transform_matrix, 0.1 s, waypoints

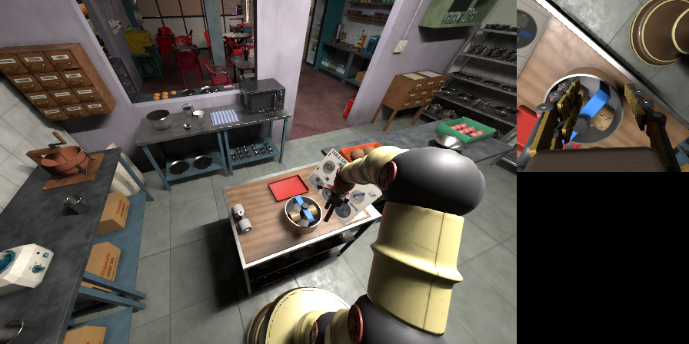R 494 -173 264, -2 -1 -100, -87 50 1, 63. Base. Camera 57 187 1026, 69 -2 -72, -3 -100 0
matrix: -0.497 -0.868 -0.015 0.494 -0.868 0.497 -0.009 -0.173 0.015 0.009 -1.000 0.264; gripper: 0.063
base: 0.000 0.000 0.000

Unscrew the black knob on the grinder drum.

matrix: -0.902 -0.431 -0.008 0.583 -0.431 0.902 -0.006 -0.125 0.010 -0.002 -1.000 0.250
base: 0.001 -0.001 0.000
